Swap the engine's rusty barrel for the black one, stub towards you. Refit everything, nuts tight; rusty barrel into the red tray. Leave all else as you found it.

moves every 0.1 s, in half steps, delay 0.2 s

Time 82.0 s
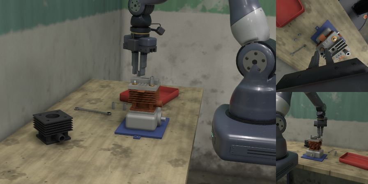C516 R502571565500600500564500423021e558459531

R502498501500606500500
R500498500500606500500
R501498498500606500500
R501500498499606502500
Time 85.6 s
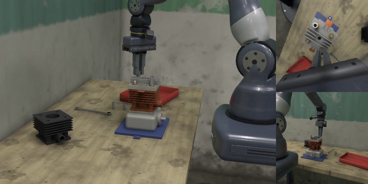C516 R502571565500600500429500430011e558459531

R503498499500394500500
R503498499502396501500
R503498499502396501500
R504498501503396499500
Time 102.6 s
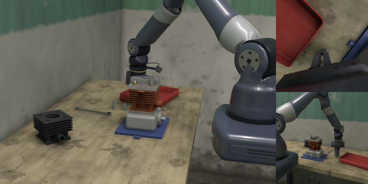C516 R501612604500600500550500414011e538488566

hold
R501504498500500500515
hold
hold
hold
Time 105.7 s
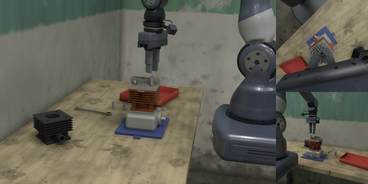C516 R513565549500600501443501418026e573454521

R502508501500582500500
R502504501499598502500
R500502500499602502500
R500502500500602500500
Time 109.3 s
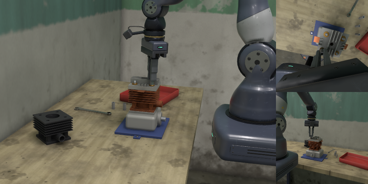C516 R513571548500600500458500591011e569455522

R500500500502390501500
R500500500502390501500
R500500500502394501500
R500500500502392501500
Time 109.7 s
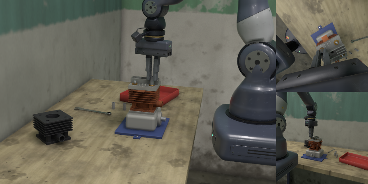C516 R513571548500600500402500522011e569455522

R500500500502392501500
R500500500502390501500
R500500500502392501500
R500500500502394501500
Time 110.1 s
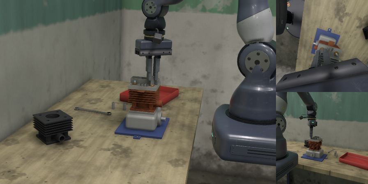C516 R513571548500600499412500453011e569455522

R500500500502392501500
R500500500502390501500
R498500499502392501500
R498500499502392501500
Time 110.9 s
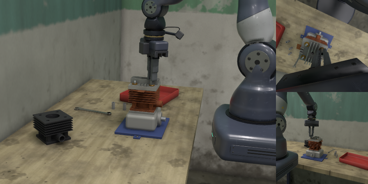C516 R513571548501600500554499416011e569455522

R499500497502392501500
R499500497502392501500
R499500497502394501500
R501500498502392501500
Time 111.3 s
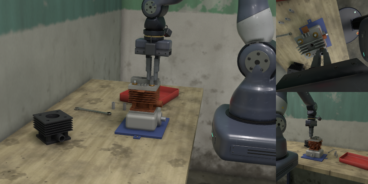C516 R513571548501600500598499482011e569455522

R501500498500390500500
R501500498500396500500
R501500498500430500500
R501500498500468500510
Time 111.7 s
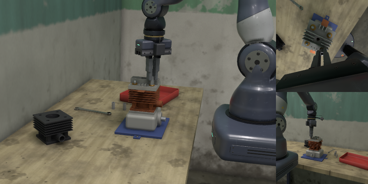C516 R513571548500600500581500559011e569455522

R501500498500490500500
hold
hold
hold
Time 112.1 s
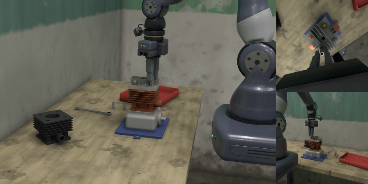C516 R513571548500600500557500582021e569455522

hold
R500498500500546500500
R500498500500590500500
R502500501500604500500
R502500501500606500500
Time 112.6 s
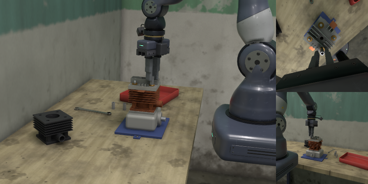C516 R513571548500600500574500567021e569455522

R500500500499608502500
R500500500499608502500
R502500501500606500500
R502500501500606500500
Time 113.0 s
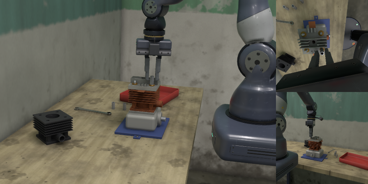C516 R513571548500600500600500493021e569455522

R500500500500606500500
R500498500497606501500
R500498500497606501500
R502500501500606500500
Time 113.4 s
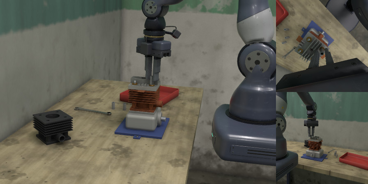C516 R513571548500600501564500423021e569455522

R502500501500606500500
R500500500499606502500
R500500500499606502500
R502500501500606500500
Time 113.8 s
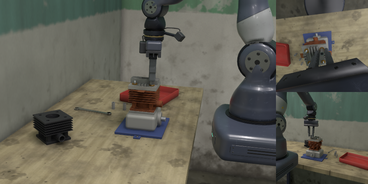C516 R513571548500600500489500401021e569455522

R502498501498606499500
R500498500497606501500
R500500500499606502500
R500500500500608500500
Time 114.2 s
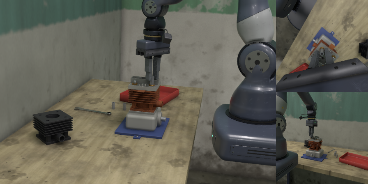C516 R513571548501600500421500439021e569455522

R500500500500606500500
R502500501499604502500
R502500501499606502500
R500498500500606500500
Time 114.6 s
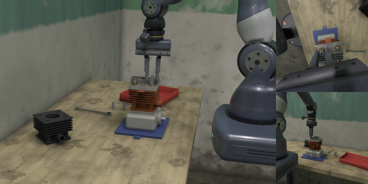C516 R513571548500600500401500515021e569455522

R500498500500606500500
R501500498500598500500
R502500501500562500500
R502500501
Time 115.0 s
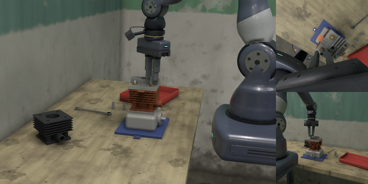C516 R513571548500600500442500581021e569455522

hold
R500500500499500502479
hold
R502500501500500500500
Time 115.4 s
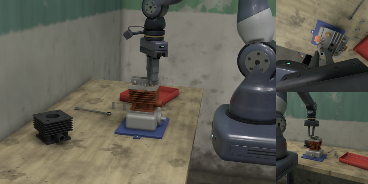C516 R513571548500600500457500590020e569455522

hold
R502498501500492500500
R502498501500456500500
R502498501501416498500
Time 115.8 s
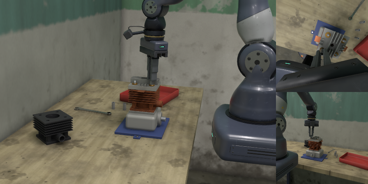C516 R513571548500600500455500589011e569455522

R502498501501398498500
R502498501503396499500
R502498501503396499500
R500498500503396499500
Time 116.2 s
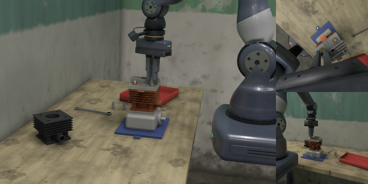C516 R513571548500600500412500548011e569455522

R500498500503396499500
R500498500502394501500
R500498500500392500500
R499498502502396501500
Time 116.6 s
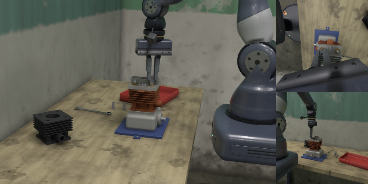C516 R513571548500600500408500462011e569455522

R499498502502396501500
R499498502502394501500
R500498500502396501500
R500498500502396501500
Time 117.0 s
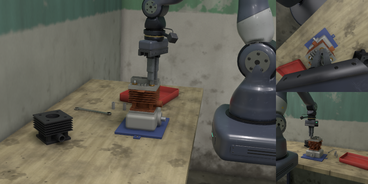C516 R513571548500600500454500411011e569455522

R498498499502396501500
R498498499502394501500
R498498499502394501500
R498498499502394501500
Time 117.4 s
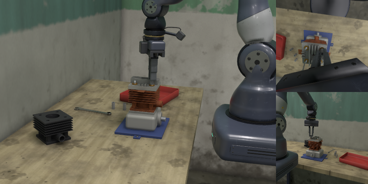C516 R513571548500600500531499405011e569455522

R498498499502394501500
R498498499502394501500
R498498499502394501500
R499498497502396501500
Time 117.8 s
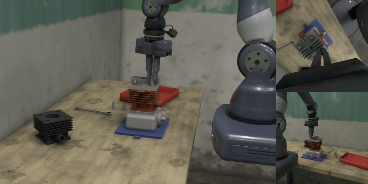C516 R513571548501600500590499456011e569455522

R499498497502394501500
R499498497502396501500
R501498498502396501500
R501498498502402501500
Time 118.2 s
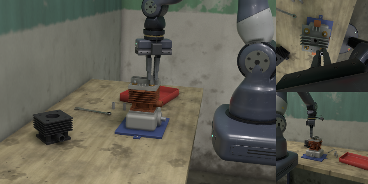C516 R513571548501600500594500534011e569455522

R501498498502434501500
R501498498502468501510
R501498498500490500500
hold
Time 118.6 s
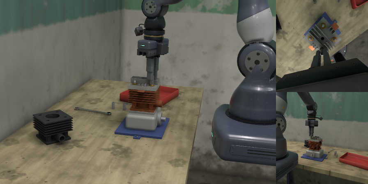C516 R513571548500600500559500581012e569455522

hold
hold
hold
R500500500500544500500
R500500500500588500500
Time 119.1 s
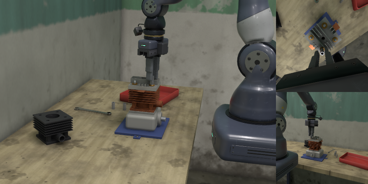C516 R513571548500600500557500582021e569455522

R502500501499606502500
R502500501499606502500
R502500501500608500500
R500500500500606500500
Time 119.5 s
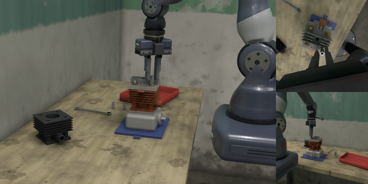C516 R513571548500600500595500532021e569455522

R500500500500606500500
R500500500499606502500
R500500500499606502500
R503498499498606499500
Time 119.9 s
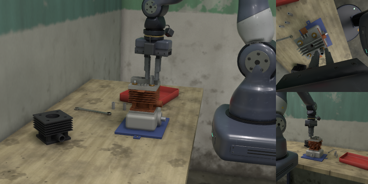C516 R513571548500600500589500454021e569455522

R503498499498604499500
R500500500499606502500
R500500500499608502500
R502500501500608500500
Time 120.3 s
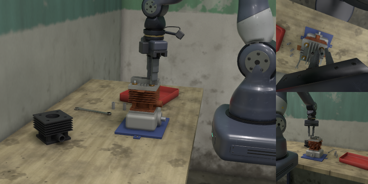C516 R513571548500600500529500404021e569455522

R502500501500606500500
R500500500499606502500
R500498500499608502500
R502498501497606501500
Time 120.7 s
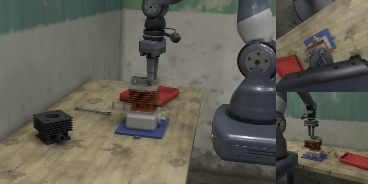C516 R513571548500600501451501413021e569455522

R502500501497606501500
R500500500500606500500
R500500500500606500500
R500500500499608502500
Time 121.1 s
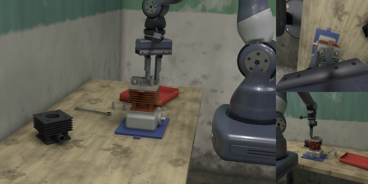C516 R513571548500600500403500475021e570455522

R502500501499608502500
R502498501500606500500
R500498500498606499500
R500500500499598502500
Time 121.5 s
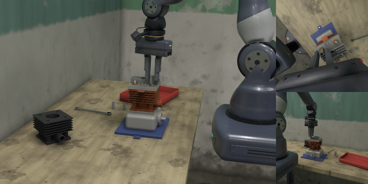C516 R513571548500600500415500553021e570455522

R502500501500562500500
hold
R500500500
R500500500500500500479
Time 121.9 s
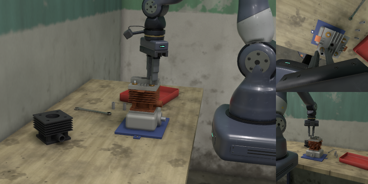C516 R513571548501600500458500591021e569455522

hold
hold
hold
R500500500500492500500
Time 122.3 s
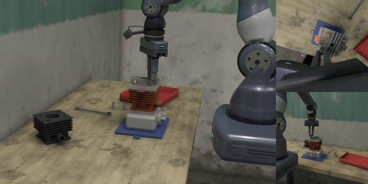C516 R513571548501600500458500591012e569455522

R500500500500456500500
R500500500500416500500
R500500500500398500500
R500500500500396500500
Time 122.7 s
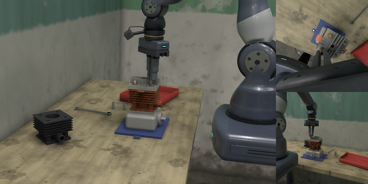C516 R513571548500600500431500572011e569455522

R500500500500394500500
R500500500500394500500
R500500500502396501500
R500500500502394501500
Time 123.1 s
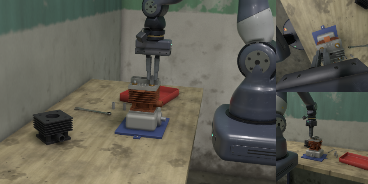C516 R513571548500600500401500511011e569455522

R500500500500394500500
R500500500501394498500
R500500500503396499500
R500500500502394501500
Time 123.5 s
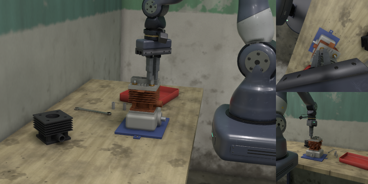C516 R513571548500600500423500437011e569455522

R500500500500394500500
R500500500502394501500
R500500500502394501500
R500498500500394500500
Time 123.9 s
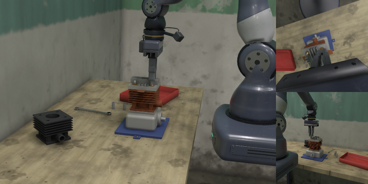C516 R513571548500600500501500400011e570455522

R500498500502394501500
R500498500502396501500
R500500500503396499500
R500500500503394499500
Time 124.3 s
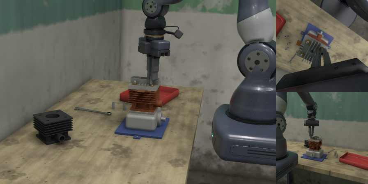C516 R513571548500600500566500424011e570455522

R500500500502394501500
R500500500502396501500
R500500500503396499500
R500498500502394501500
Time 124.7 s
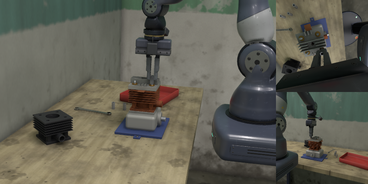C516 R513571548500600500600500494011e570455522

R500498500502394501500
R500498500502402501500
R500500500502434501500
R500500500502470501510
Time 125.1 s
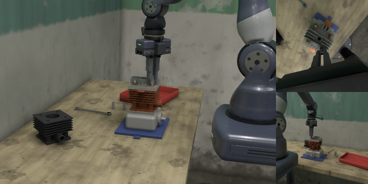C516 R513570548500600500574500567011e569455522

R500500500502490501500
hold
R501498498500500500500
hold
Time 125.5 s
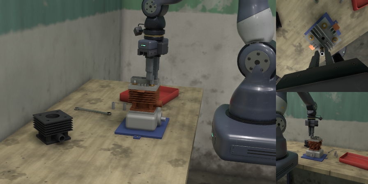C516 R513571548500600500557500582021e569455522

R502500501
hold
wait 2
R500500500500542500500
R500500500500584500500
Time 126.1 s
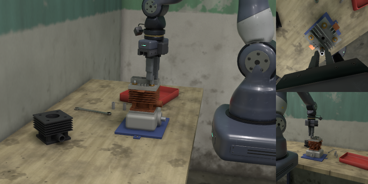C516 R513570548500600500557500582021e570455522

R500498500499598502500
R502498501499600502500
R502500501500602500500
R500500500500600500500
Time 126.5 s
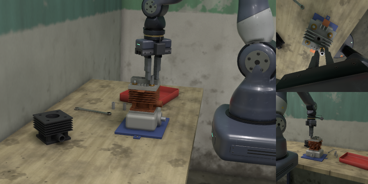C516 R513570548500600500589500545021e570455522

R500500500500600500500
R502500501497602501500
R500500500497600501500
R500498500500598500500
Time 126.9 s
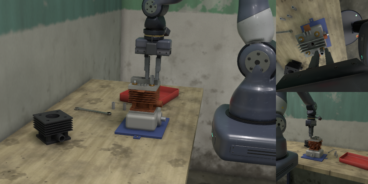C516 R513571548500600500592500461021e570455522

R500498500500598500500
R502500501499600502500
R502500501499600502500
R500500500500600500500
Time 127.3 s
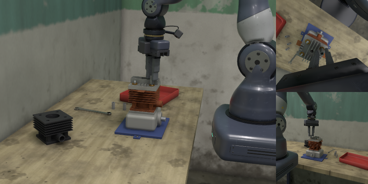C516 R513570548500600500549500413021e570455522

R500500500498602499500
R502500501497600501500
R502498501499600502500
R500498500500600500500
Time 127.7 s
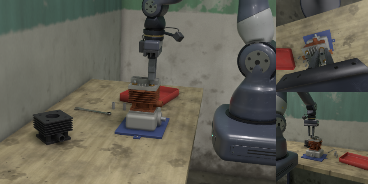C516 R513571548500600500475500403021e569455522

R500500500500600500500
R500500500500602500500
R502500501499600502500
R502500501499594502500
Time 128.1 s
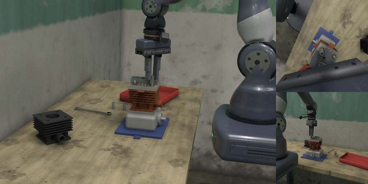C516 R513570548500600500415500447021e570455522

R500500500500560500500
hold
hold
R502498501499500502479
